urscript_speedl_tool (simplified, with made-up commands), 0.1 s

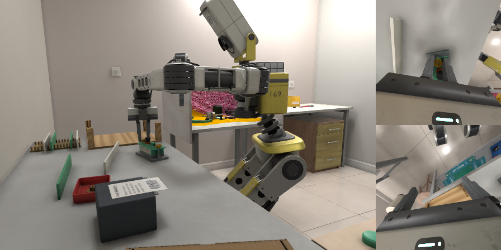R -32 108 1295, 0 100 0, 0 0 -100, 110. L -175 217 995, 1 100 0, 98 0 19, 21. Base. Camera 1022, 0 17 99, 100 2 0

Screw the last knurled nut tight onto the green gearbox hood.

right: speedl(in_tool([0.000, 0.000, 0.000, 0.00, 0.00, 0.00]), a=5)
right: rq_move(0)
left: speedl(in_tool([0.003, 0.008, 0.000, 0.00, -0.01, 1.47]), a=5)
left: rq_move(255)
set_base([0.000, 0.000, 0.00])
